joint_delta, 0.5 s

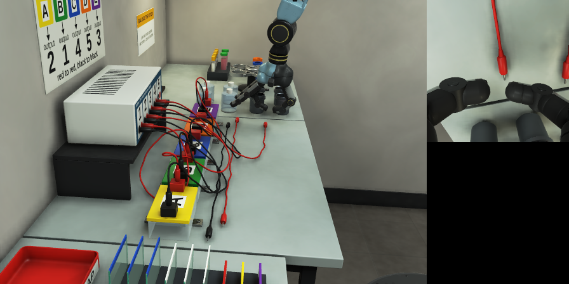R joints 12 43 1 116 -20 15 1, 655 -135 62, 10 -9 -99, 99 13 9, 16, tips 0 -21 158, 30 122 159, 0 18 160, -30 123 159. Torso joints 579. Base. Camera 214 1235 550, 39 -83 -39, -90 -44 2

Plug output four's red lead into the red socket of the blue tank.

R496531506496466468462501t500500500i500504496m500501500r500502498 B500500500
